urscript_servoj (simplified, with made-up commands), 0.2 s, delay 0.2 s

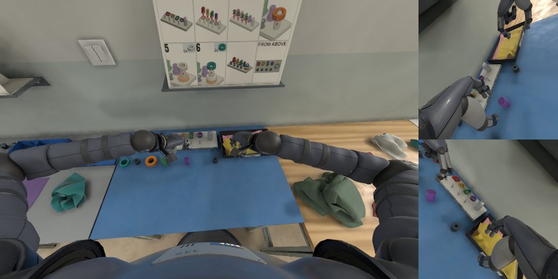R joints 55 50 -78 122 32 -65 57, 481 -129 123, 4 0 -100, 93 35 4, 50, tips 15 15 124, 24 79 125, 6 79 126, -10 40 66, -22 39 60. L joints 65 55 -89 119 43 -48 40, 473 134 110, 2 -1 -100, -79 61 -2, 45, tips 15 -17 124, 24 -77 125, 6 -77 125, -10 -40 66, -22 -39 59. Torso joints 753. Base. Head 0 52. Camera 125 0 657, 62 0 -79, 0 -100 0
right: servoj([0.9666, 0.8757, -1.3557, 2.1365, 0.5516, -1.1392, 0.9882])
right: rq_move(123)
right: set_thumb([0.015, 0.015, 0.124])
right: set_index([0.024, 0.079, 0.125])
right: set_middle([0.006, 0.079, 0.126])
right: set_ring([-0.010, 0.040, 0.066])
right: set_little([-0.022, 0.039, 0.060])
left: servoj([1.1305, 0.9542, -1.5606, 2.0830, 0.7514, -0.8423, 0.6966])
left: rq_move(136)
left: set_thumb([0.015, -0.017, 0.124])
left: set_index([0.024, -0.077, 0.125])
left: set_middle([0.006, -0.077, 0.125])
left: set_ring([-0.010, -0.040, 0.066])
left: set_little([-0.022, -0.039, 0.059])
set_torso([0.753])
set_base([0.000, 0.000, 0.0000])
set_head([-0.0004, 0.9073])

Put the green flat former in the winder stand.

right: servoj([0.9665, 0.6818, -1.3678, 2.0931, 0.5068, -1.2891, 1.0731])
right: set_thumb([0.015, 0.014, 0.124])
right: set_ring([-0.010, 0.040, 0.065])
right: set_little([-0.021, 0.039, 0.059])
left: servoj([1.1998, 1.1349, -1.6507, 1.9928, 1.1573, -0.6167, 0.1313])
left: rq_move(134)
left: set_thumb([0.015, -0.016, 0.124])
left: set_index([0.024, -0.077, 0.126])
left: set_middle([0.006, -0.077, 0.126])
left: set_ring([-0.009, -0.040, 0.066])
left: set_little([-0.021, -0.039, 0.059])
set_base([0.000, 0.000, -0.0001])
set_head([0.0007, 0.9073])
